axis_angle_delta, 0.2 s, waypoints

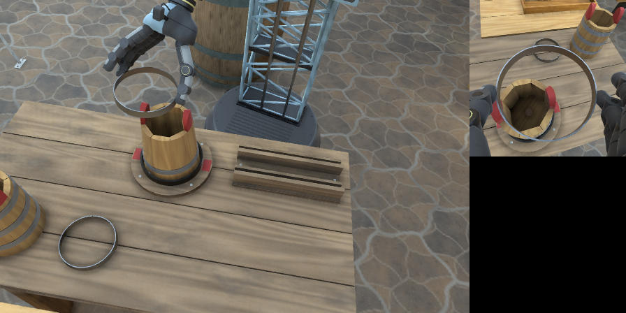R 693 -140 1055, 72 -8 -69, -4 -100 7, 136, tips 0 -82 177, 30 94 176, 0 77 180, -30 95 176. Base. Camera 1201 246 1630, -56 -18 -81, -39 92 7

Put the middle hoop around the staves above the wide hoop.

position: -0.9 3.6 -1.1; rotation: 0.07 0.00 1.00 1.9; gripper: 12.1; thumb: 0.0 2.7 0.4; index: 0.0 0.0 0.0; middle: 0.0 -4.0 0.2; ring: 0.0 0.0 0.0
base: 0.0 0.0 0.0
